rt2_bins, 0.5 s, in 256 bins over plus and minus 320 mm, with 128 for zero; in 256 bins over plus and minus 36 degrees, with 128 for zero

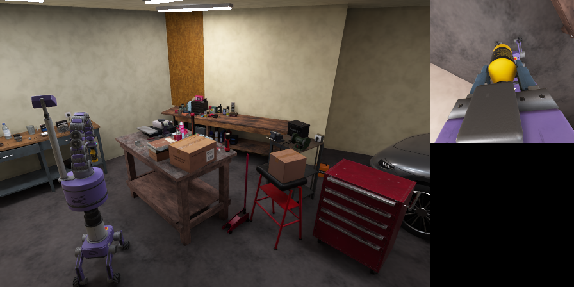R 439 52 229, 0 1 -100, 0 -100 -1, 58. Base. Camera -2057 -997 1391, 91 -8 -40, -9 -100 0

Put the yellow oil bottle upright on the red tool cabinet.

0 128 128 128 128 128 128 118 111 98 122
